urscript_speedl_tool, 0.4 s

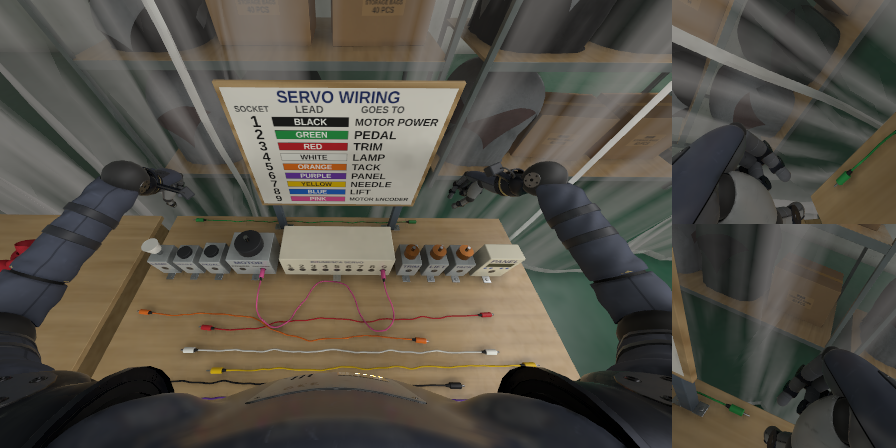R 355 508 453, -34 94 -1, -1 1 100, 12, tips 15 28 124, 16 66 125, 6 43 74, -10 40 66, -22 39 60. L -481 505 454, -36 93 4, -4 2 -100, 11, tips 15 -28 125, 15 -66 125, 6 -43 74, -10 -40 66, -21 -40 59. Base. Head 0 54. Camera 698, 0 81 58, 100 0 0

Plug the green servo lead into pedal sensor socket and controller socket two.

speedl(in_tool([-0.001, 0.106, 0.148, 0.00, 0.00, 0.00]), a=5) # right
rq_move(225) # right
set_thumb([0.000, 0.000, 0.000]) # right
set_index([0.000, 0.000, 0.000]) # right
set_middle([0.000, 0.000, 0.000]) # right
set_ring([0.000, 0.000, 0.000]) # right
set_little([0.000, 0.000, 0.000]) # right
speedl(in_tool([-0.027, -0.111, 0.152, 0.00, 0.00, 0.00]), a=5) # left
rq_move(225) # left
set_thumb([0.000, 0.000, 0.000]) # left
set_index([0.000, 0.000, 0.000]) # left
set_middle([0.000, 0.000, 0.000]) # left
set_ring([0.000, 0.000, 0.000]) # left
set_little([0.000, 0.000, 0.000]) # left
set_base([0.000, 0.000, 0.000])
set_head([0.00, 0.00])
